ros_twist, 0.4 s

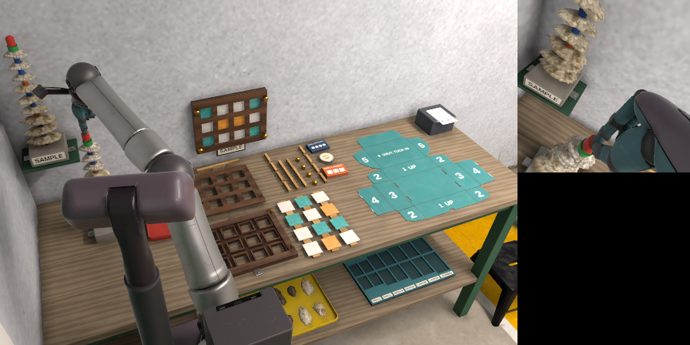R 658 196 410, 0 9 -100, 100 -1 -1, 0, tips 15 40 124, 18 51 126, 6 44 69, -10 41 61, -22 40 55. Base. Camera -525 163 1152, 71 -30 -64, -38 -92 1

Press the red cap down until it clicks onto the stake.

twist: {linear: {x: -0.002, y: -0.002, z: -0.023}, angular: {x: 0.00, y: 0.00, z: 0.00}}
gripper: {position: 0.000}
thumb: {thumb_x: -0.002, thumb_y: -0.002, thumb_z: 0.001}
index: {index_x: 0.000, index_y: 0.000, index_z: 0.000}
middle: {middle_x: 0.000, middle_y: 0.000, middle_z: 0.000}
ring: {ring_x: 0.000, ring_y: 0.000, ring_z: 0.000}
little: {little_x: 0.000, little_y: 0.000, little_z: 0.000}
cmd_vel: {linear: {x: 0.000, y: 0.000}, angular: {z: 0.000}}
